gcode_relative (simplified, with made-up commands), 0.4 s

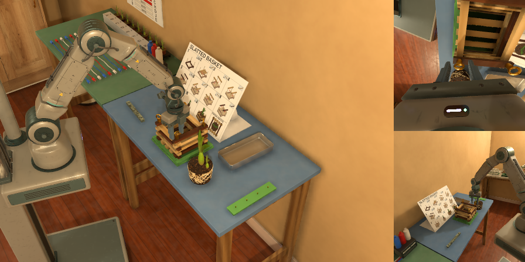R 541 -11 149, 0 0 -100, 88 48 -1, 42. Base. Camera 245 -1259 1298, 22 71 -66, 95 -31 -2

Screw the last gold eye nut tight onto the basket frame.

G91 G1 X0.3 Y-0.2 Z0.5 A0.2 B-0.3 C39.7 S2.4
